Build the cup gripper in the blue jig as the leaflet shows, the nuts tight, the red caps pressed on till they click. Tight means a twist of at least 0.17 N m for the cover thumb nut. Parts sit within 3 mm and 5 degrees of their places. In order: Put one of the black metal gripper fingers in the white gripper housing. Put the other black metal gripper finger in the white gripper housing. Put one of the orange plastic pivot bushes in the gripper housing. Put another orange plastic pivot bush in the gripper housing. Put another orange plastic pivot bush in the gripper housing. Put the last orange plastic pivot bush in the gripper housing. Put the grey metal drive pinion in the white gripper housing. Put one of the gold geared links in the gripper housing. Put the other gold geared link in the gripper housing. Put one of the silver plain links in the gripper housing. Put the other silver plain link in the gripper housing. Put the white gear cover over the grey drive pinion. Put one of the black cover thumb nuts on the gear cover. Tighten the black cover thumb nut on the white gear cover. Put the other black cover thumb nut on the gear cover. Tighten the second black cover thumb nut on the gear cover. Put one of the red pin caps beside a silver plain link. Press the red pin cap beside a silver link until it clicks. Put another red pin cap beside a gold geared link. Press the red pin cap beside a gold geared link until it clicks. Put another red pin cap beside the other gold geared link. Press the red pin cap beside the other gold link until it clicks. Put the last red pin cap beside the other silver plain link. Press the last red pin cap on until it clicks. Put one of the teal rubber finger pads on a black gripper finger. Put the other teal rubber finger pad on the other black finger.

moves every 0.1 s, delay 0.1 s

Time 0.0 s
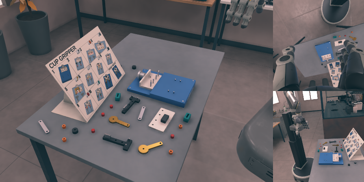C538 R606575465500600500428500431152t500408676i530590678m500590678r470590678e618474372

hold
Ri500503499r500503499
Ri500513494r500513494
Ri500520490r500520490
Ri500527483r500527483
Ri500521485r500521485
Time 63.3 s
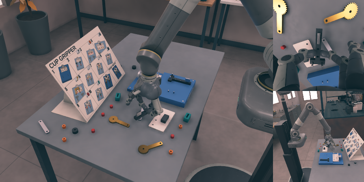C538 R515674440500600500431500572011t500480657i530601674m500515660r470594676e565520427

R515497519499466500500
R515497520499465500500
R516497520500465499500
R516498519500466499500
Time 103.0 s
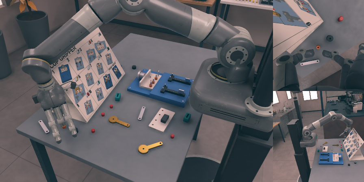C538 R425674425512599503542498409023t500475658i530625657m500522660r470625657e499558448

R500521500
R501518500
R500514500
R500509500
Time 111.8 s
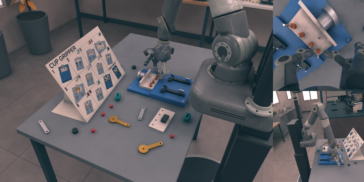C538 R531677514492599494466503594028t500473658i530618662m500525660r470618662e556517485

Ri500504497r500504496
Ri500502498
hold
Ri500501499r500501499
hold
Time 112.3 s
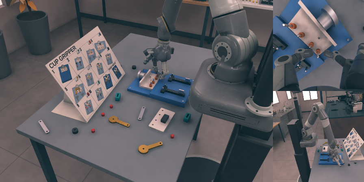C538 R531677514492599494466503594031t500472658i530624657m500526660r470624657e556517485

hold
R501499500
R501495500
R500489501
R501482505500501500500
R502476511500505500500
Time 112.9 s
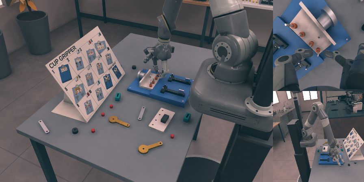C538 R531674515492599494466503594031t500472658i530625657m500526660r470624657e557516483

R498475519501513498500
R492478526501521496500
R482485532501528495500e480505494
R475491535501533494500
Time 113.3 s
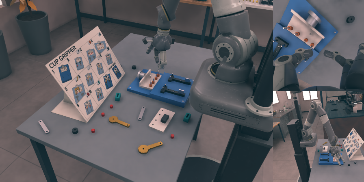C538 R530664523493600497485502599031t500472658i530625657m500526660r470624657e557512476

R470497533500536494500
R467500530500537494500
R465503527499537493500
R464504524498537494500
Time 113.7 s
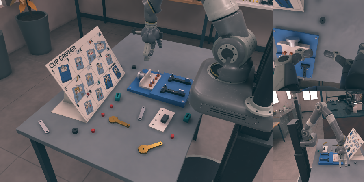C538 R516662538502600498545501589031t500472658i530625657m500526660r470624657e537523477

R463506522498537494500
R462508520497536495500
R460510516496536496500
R460511514496535497500
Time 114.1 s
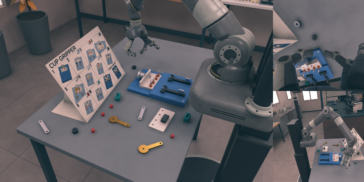C538 R501664546508599491583498556031t500472658i530625657m500526660r470624657e525536479

R461511508496531498500
R464512503497525499500
R470513498498518500500
R477512494498512500500
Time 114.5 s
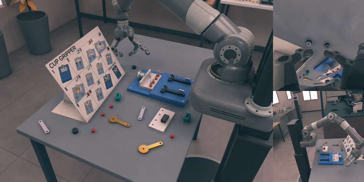C538 R484669550506598481599496512031t500472658i530625657m500526660r470624657e515552484

R487509491499506501500
R495506492
R499503495
R500501498500500500500
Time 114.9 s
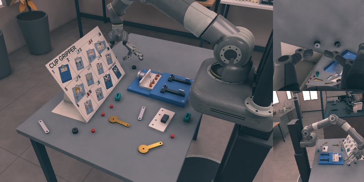C538 R477673546504598479600496500031t500472658i530625657m500526660r470624657e512557484

hold
hold
R499504500500494500500
R499510501500490500500
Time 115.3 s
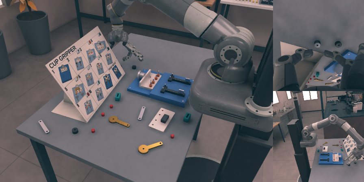C538 R477674546504598479600496501031t500472658i530625657m500526660r470624657e512557484

R499518501500493500500
R500521500
R500518499
R500513500
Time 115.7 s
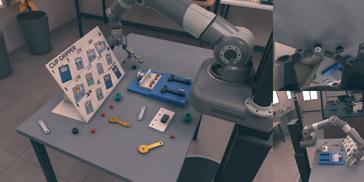C538 R477680546506598479599496510031t500472658i530625657m500526660r470624657e511562485

R500509500
R501506500
hold
R500500500
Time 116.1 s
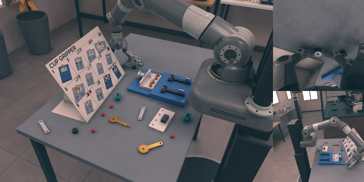C538 R477685546506598479599496510031t500472658i530625657m500526660r470624657e511564486

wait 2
Rt500505500m500495500
R500501500
Rm500495500
R500501499t500503500m500495500
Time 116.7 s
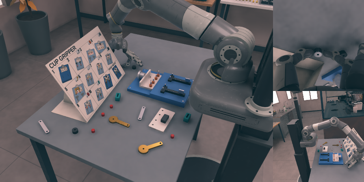C538 R477685546506598479599496510024t500475658i530625657m500523660r470624657e511564486

Rt500503500m500495500
Rt500499500m500495500
Rt500500499i500498502m500498498r500499502
Ri500493505m500498498r500496504
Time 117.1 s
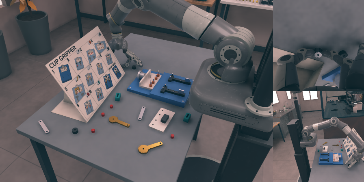C538 R477685546506598479599496510019t500477658i530625657m500519661r470624657e510564486

R500495500t500503499i500493506m500497498r500494505
R500489500i500492506r500493506
R500485501i500494505r500492506
R502485502500499500500i500494504r500493505
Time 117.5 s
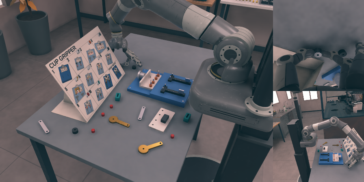C538 R477683546506598479599496510018t500477658i530618663m500518660r470619662e511563486

R510486505500497500500
R520489506500495500500i500497502r500497502
R530491504500489500500
R538490500500483501500
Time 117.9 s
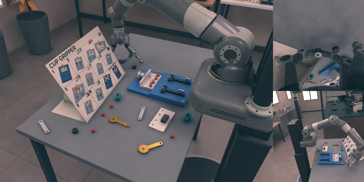C538 R481677548507598480599496514018t500477658i530611667m500519660r470612666e513558486

R545488492500476501500
R549487485501470501500
R547487475501467501500
R543487467500467501500
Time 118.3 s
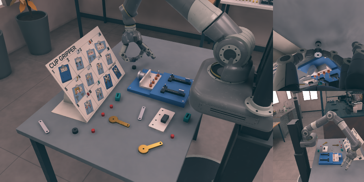C538 R500673545511598484588498548018t500477658i530611668m500519660r470611667e520544483

R535488460500468500500
R528490454500471500500
R518495453499477500500
R511501456499484500500
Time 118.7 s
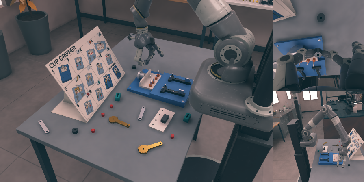C538 R517668529515599491555499583018t500477658i530611668m500519660r470611667e531526473

R506506464499492499500
R504509472
R502510483
R501509493
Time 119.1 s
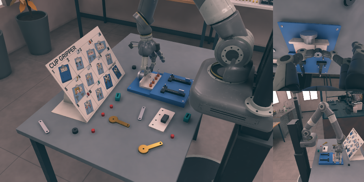C538 R521670512516598493542500591018t500477658i530611668m500519660r470611667e533521466

R500505498
hold
R500500500
hold
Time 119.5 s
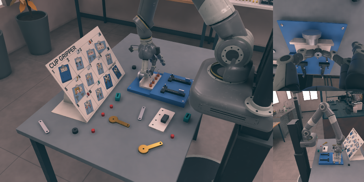C538 R521672510516598493542500591018t500477658i530611668m500519660r470611667e532522466

hold
R500500500499500499500
R500501501498500497500
R499501501
R499501500
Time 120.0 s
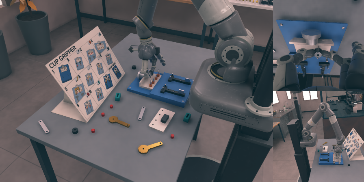C538 R521673511518598491543500591018t500477658i530611668m500519660r470611667e531523466

R500503499
R501505500
R500508500
R500510500
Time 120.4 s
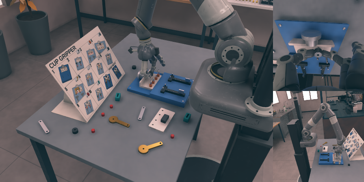C538 R521674511519598491543500590018t500477658i530611668m500519660r470611667e530524467

R500507500
hold
hold
hold
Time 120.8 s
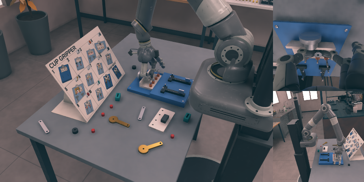C538 R521677511519598491542500591018t500477658i530611668m500519660r470611667e528526468

R500498500
R500496500
R500494500
R500492500
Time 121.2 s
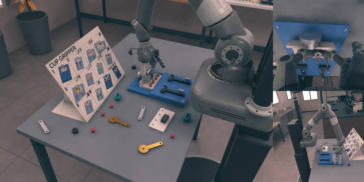C538 R521676511519598491543500590018t500477658i530611668m500519660r470611667e529525468

R500491500
R500491500
R500493500
R500495500
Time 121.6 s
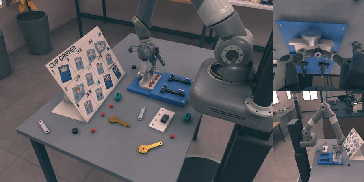C538 R521673511519598491542500591018t500477658i530611668m500519660r470611667e531523466

hold
hold
hold
R499501501
R499502501
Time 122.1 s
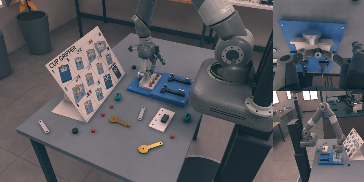C538 R521671511519598491543500590018t500477658i530611668m500519660r470611667e531522466

R499503500
R499503500
R500503500
R500505500
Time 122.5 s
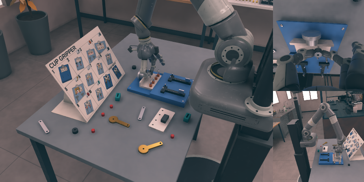C538 R520673511519598491542500591018t500477658i530611668m500519660r470611667e530523466

R500508500
R500510500
R500507500
hold
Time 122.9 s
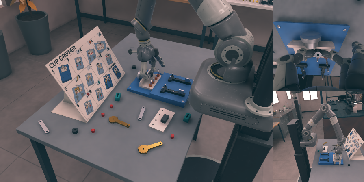C538 R521676511519598491543500590018t500477658i530611668m500519660r470611667e529525468

hold
R500500500m500498500
R500501500t500501500m500499500
R500501500t500499500m500501500
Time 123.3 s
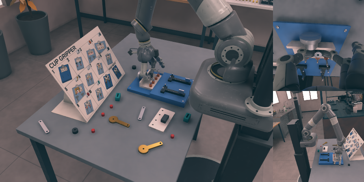C538 R521677511519598491543500591018t500477658i530611668m500519660r470611667e528526468

R500501500t500497500m500502499
Rt500496500m500503499
R500498500t500495500m500504500
R500493500t500497500i500507495m500505500r500506495
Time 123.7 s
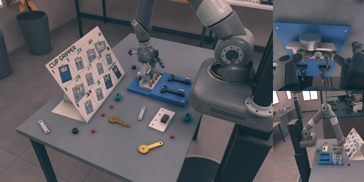C538 R521677511519598491543500591023t500475658i530611668m500521660r470611667e528526468

R500488500i500510493r500510493
R499479499500499500500i500511492r500510492
R498471496500496500500i500507494r500507494
R496471491500489500500i500504497
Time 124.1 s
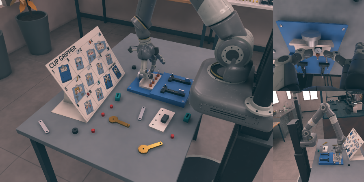C538 R520671511519598491542500591030t500472658i530620661m500525660r470622660e531522466

R493476485500481501500i500502498r500503497
R488482476500472502500i500503497r500503497
R484486468500465502500r500506495
R483492465500462502500
